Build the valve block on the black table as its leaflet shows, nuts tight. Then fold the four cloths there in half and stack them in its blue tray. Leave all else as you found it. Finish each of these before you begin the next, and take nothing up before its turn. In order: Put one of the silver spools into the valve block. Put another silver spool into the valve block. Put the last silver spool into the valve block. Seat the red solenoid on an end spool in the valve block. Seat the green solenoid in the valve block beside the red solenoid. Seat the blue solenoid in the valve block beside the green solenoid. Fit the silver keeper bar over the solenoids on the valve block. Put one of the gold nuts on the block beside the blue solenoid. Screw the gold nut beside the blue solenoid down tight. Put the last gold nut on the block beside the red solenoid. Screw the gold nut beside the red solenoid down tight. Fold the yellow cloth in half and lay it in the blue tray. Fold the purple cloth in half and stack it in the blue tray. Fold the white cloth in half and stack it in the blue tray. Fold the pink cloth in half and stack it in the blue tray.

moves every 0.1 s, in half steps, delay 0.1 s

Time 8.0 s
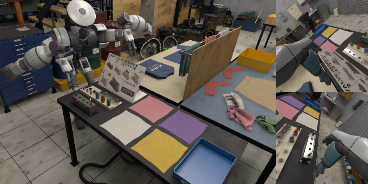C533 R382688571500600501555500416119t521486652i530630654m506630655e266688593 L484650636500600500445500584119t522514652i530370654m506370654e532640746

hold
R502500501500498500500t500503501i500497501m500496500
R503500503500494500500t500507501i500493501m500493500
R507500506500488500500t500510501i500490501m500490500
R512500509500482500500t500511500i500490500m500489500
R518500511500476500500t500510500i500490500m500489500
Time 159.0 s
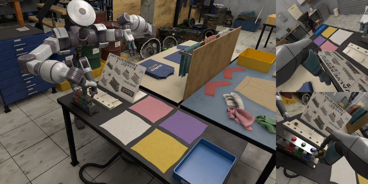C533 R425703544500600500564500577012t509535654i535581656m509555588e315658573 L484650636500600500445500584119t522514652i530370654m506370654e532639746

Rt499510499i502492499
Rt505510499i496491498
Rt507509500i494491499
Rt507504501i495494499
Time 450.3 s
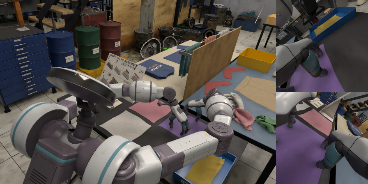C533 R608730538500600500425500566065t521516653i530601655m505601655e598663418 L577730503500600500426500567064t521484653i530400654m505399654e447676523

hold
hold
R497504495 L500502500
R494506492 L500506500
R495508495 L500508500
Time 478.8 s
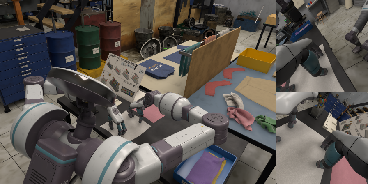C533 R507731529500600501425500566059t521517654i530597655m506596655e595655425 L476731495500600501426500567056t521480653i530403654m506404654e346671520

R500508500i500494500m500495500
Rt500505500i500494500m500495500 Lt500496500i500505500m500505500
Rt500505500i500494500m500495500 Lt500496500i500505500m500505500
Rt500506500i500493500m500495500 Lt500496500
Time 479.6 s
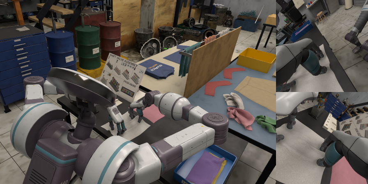C533 R507731529500600500425500566038t521524654i529582655m506583655e595655425 L476731495500600501426500567039t521473653i530412655m506415654e346671520

Rt500508499i500493500m500495500 Lt500495500i500505500m500504500
R500508500t500509499i500493500m500495500 Lt500495500i500505500m500504500
Rt501508499i500493499m500494499 Lt500495500i500506500m500504500
Rt500506500i500493500m500494500 Lt500495500i500506500m500504500
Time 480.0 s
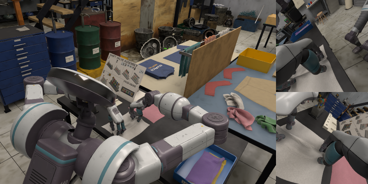C533 R507731529500600500425500566022t521533653i529574655m506577655e595655425 L476731495500600500426500567030t521468653i529416655m506420654e346671520

Rt500505500i500494500m500495500 Lt500495500i500506500m500504500
Rt500506500i500494500m500495500 Lt500495500i500507499m500505500
Rt500506500i500493500m500495500 Lt500495500i500507499m500505500
Rt500507500i500493499m500495500 L498506501t500495500i500507500m500505500
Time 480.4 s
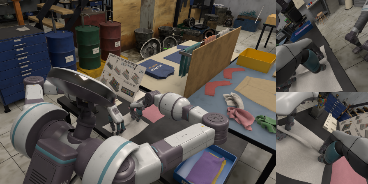C533 R507731529500600500425500566011t521537654i529567655m506571655e595655425 L476731495500600500426500567020t521463653i529421655m506425654e346671520

Rt500507500m500495500 Lt500495500m500505500
Rt500509499m500495500 Lt500495500i500505500m500505500
Rt500509499m500495500 Lt500495500i501506500m500505500
Rt500510499m500495500 Lt500494500i501506500m500505500
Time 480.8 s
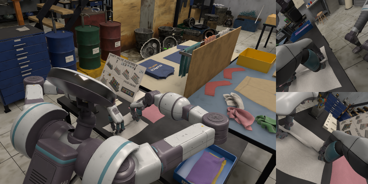C533 R507731528500600500425500566000t521543654i529562655m506564655e595654425 L476731495500600501426500567007t521458654i529429655m506431655e346671520

Rt500509499 Lt500494500i500507500m500506500
Rt501511497i500493498m500497499 L500508500t500499499i500507499m500507499
R501508502t502524491i499484494m501493496 Lt501491498i499506498m500505498
Rt504535485i499477490m501489494 L499508502t502476492i499514494m501509495
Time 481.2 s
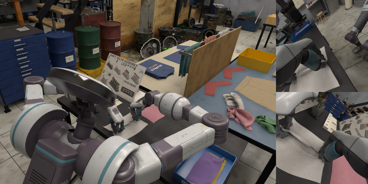C533 R507731529500600500425500566000t521546655i530562655m506561655e595654425 L476730494500600501426500567003t521458654i530436655m505434656e346671520

Rt505538483i499476489m501489494 Lt504464486i499520490m501512493
Lt504463484i499524489m501514493
R502508501m501490494 L500506500m501513493
hold
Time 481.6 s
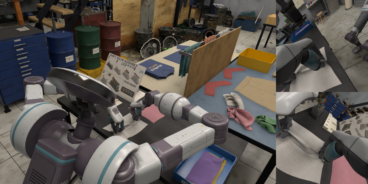C533 R507731529500600500425500566000t520547654i529561654m506559654e595655425 L476731495500600501426500567000t520454654i528435655m504436655e346671520

hold
Lt505463484
hold
R502510501
R502508501
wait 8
L500502500
L500496500
L501486502
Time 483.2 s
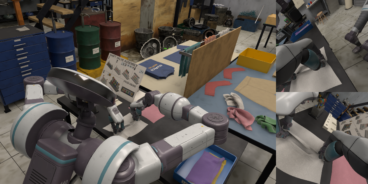C533 R507731529500600500425500566000t520547654i529561654m504557653e595655425 L476730495500600501426500567000t521454654i529435655m504436655e346671520

L501476502
L503470505
L503470503498500501500
L503476503
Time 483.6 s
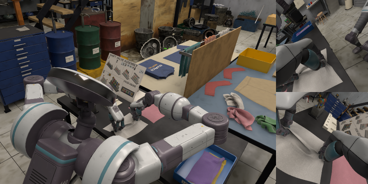C533 R507731529500600500425500566000t520547654i529561654m504557653e595655425 L476726495500600501426500567000t521454654i529435655m504436655e347670520

L501486502
L499494502
hold
hold
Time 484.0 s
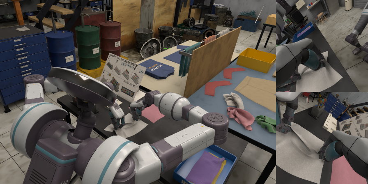C533 R507731529500600500425500566000t520547654i529561654m504557653e595655425 L477723496500600500426500567000t521454654i529435655m504436655e347669521

hold
Rt505531487i499482492m502496497
Rt503508496i501507501m501513501
Rt501477500i500530501m501538504
Rt501470500i500535501m500534502
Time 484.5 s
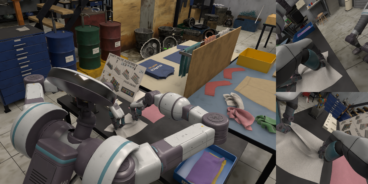C533 R507731529500600500425500566000t520549652i531565655m505565654e595655425 L477723496500600499426500567000t521454654i529435655m504436655e347669521

Rt501463500i499532499m501522499
Rt500473498i498526497m501514498
Rt500490499i497519496m501510499
Rt499498500i498514497m500506500
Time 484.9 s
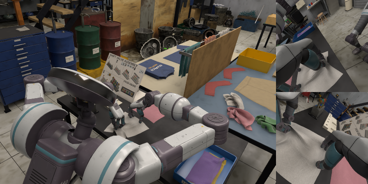C533 R507731529500600500425500566067t522512652i529603653m506597654e595655425 L476723496500600499426500567000t521454654i529435655m504436655e347669521

Rt500500501i500499501m500501501
R500506500t500509501i501487503m500497501
Rt501517499i501481502m500494500
Rt501519498i501484500m500494499
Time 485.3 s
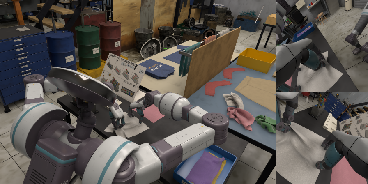C533 R507731529500600500425500567064t522515653i529602654m506597654e595655425 L476723496500600500426500567000t521454654i529435655m504436655e347669521

Rt501513498m500494499
Rt500503500i500494500m500495500
Rt499498501m500496501
Rt499497501m500497501
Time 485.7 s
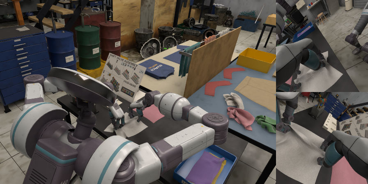C533 R507731529500600501425499566040t522530652i529591654m506589653e595655425 L476723496500600499426500567000t521454654i529435655m504436655e347669521

Rt499495501i500499500
Rm500498500
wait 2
Rt500498500i500499500
Rt500508499i500493499m500496499
Rt501519496i500485497m500493498
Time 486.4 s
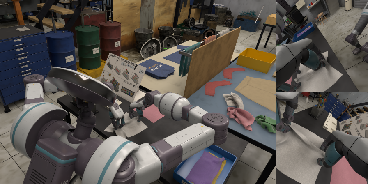C533 R507731529500600500425500566040t522528652i529590654m506586654e595655425 L476723496500600499426500567000t521454654i529435655m504436655e347669521

Rt503531492i500478495m500489497
Rt503527492i500482496m500490498
Rt502517494i500488497m500491498
R500502500t501511496i500490497m500493499
